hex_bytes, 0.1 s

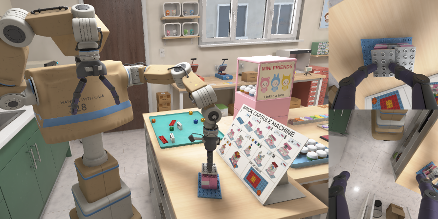R -233 210 678, 0 100 0, 80 0 60, 126, tips 0 -74 146, 0 74 147. L 166 523 767, 0 100 0, 16 0 99, 21, tips 0 18 146, 0 -20 147. Base. Camera 629, -1 33 94, 100 4 0

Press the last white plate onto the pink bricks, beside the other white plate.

8008008008008008000008008008008008008008038077FF800800800F2F800800800800800800800800800
